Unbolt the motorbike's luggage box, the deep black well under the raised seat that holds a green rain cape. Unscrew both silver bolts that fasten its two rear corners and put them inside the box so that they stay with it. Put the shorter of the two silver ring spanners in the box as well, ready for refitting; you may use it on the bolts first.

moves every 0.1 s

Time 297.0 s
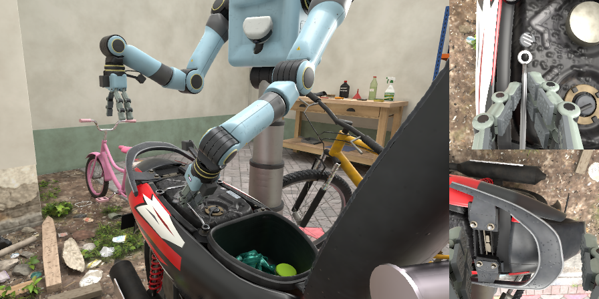C513 R411533499501600500432500573104e465502551 L476580435464579550582501558006e546498457

L498501502500500499500
L499503502498501498500
L500504503495502497500
L501505503495503497500
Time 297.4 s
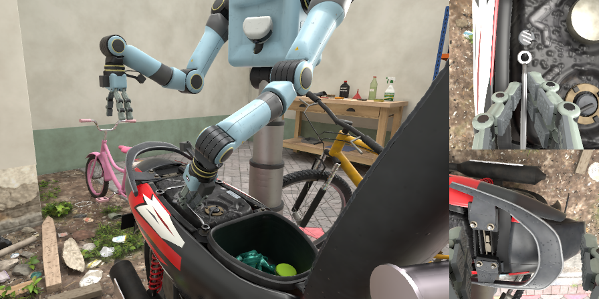C513 R411533499501600500432500573104e465502551 L475582436467582547582500557006e545498458

L502505502496502498500
L500503499497499498500
L498502499499497499500
hold
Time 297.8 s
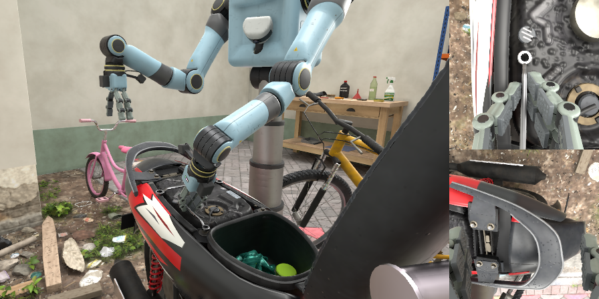C513 R411533499501600500432500573104e465502551 L475583436469584544582500557006e544498459

L500500500500499500500
hold
hold
L499499499501499500500
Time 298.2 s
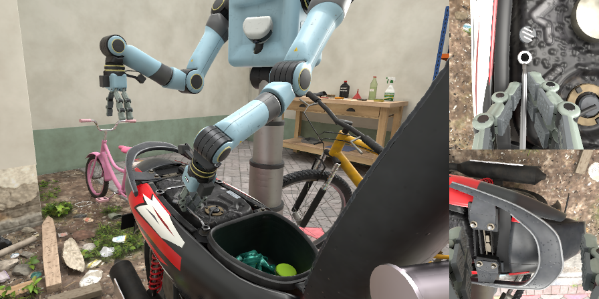C513 R411533499501600500432501573104e465502551 L475583436469584544582500558006e545498459

L498498499501497501500
L498499498501497501500
L499500499501498501500
L499500498501498500500
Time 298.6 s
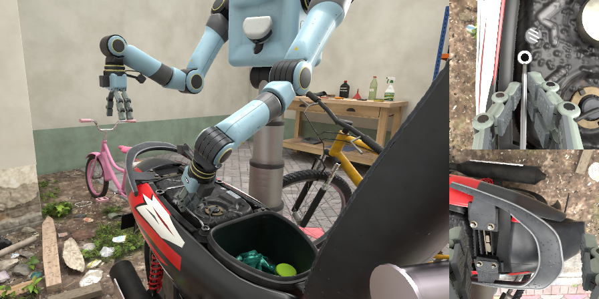C513 R411533499501600500432500573104e465502551 L474583435466583544580500560006e544497458

L500501499501498500500
L499500499500497500500
L498500499500496500500
L498500499500496500500
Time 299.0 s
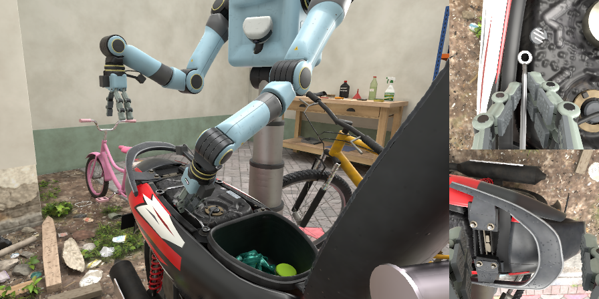C513 R411533499501600500432501573104e465502551 L474584435464583543576499564006e544497458

L497500499501497500500
L497500498501496500500
L497500497500496500500
L499500499500498500500
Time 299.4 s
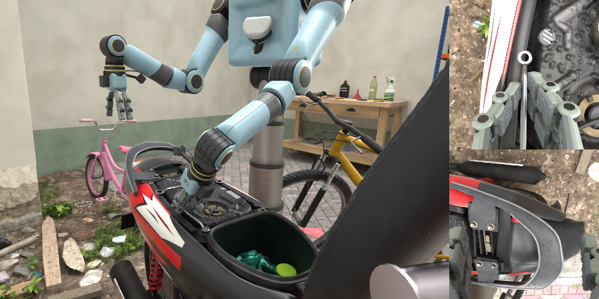C513 R411533499501600500432500573104e465502551 L473584434462583542573499568006e544497458

L500500500500499500500
hold
hold
L498500498500497500500
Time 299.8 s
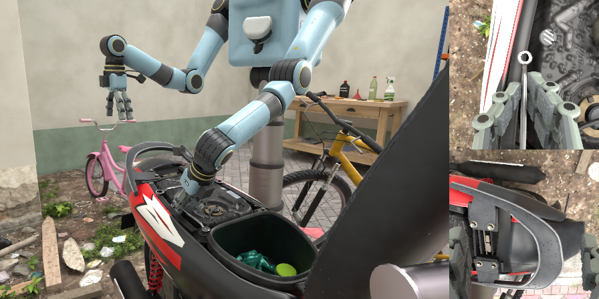C513 R411533499501600500432501573104e465502551 L472584434462583542572498569006e544497458

L496500495500495500500
L495500494500494500500
L494500493499495500500
L494500493497497499500
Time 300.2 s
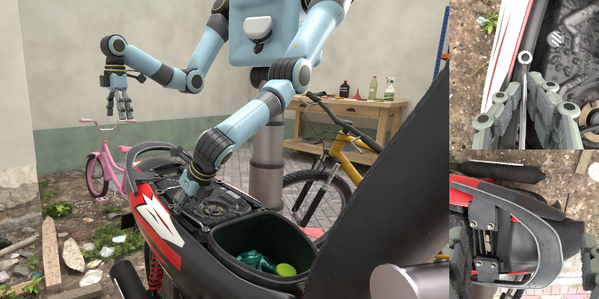C513 R411533500500600500432501573104e465502551 L472584433461583540567496574006e543496457

L493500492494498498500
L493499492493498497500
L493499492494498498500
R500500499 L494499493496498500500
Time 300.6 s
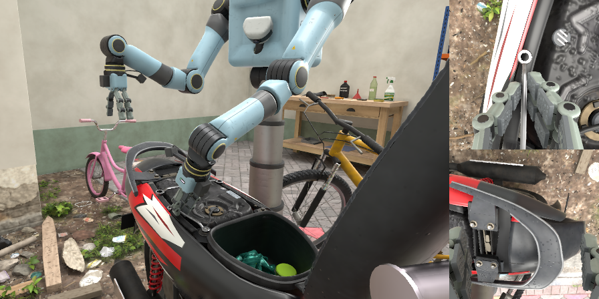C513 R411533500500600500432501573104e465502551 L471584432466588534566496575006e542497460

L494498493
hold
hold
L493498491498498502500
L492498489497497502500
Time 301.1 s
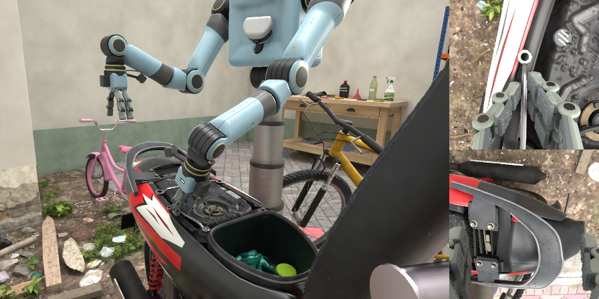C513 R411533500500600500432501573104e465502551 L471584432467588534566496575006e542497460

L491498487497496503500
L490498485497495503500
L489499483497494503500
L488499481496494503500
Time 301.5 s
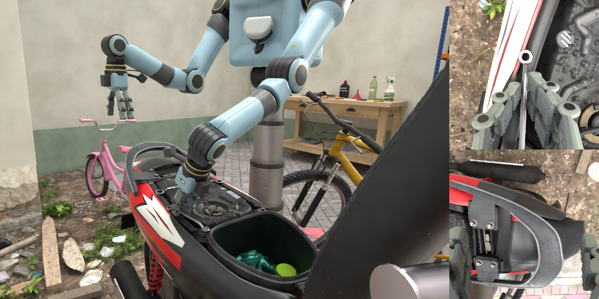C513 R411533500500600500432501573104e465502551 L471584432466588533563495577006e541496459

L487499479495494503500
L487499478495493503500
L487499479
L489499481495497504500
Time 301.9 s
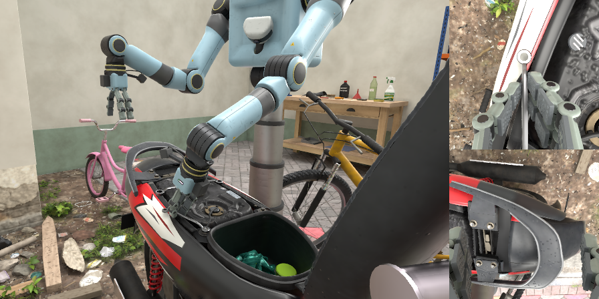C513 R411533500500600500432501573104e465502551 L469584430465588531559495581006e540495458

hold
hold
L497499493499495501500
L497499492500487499500
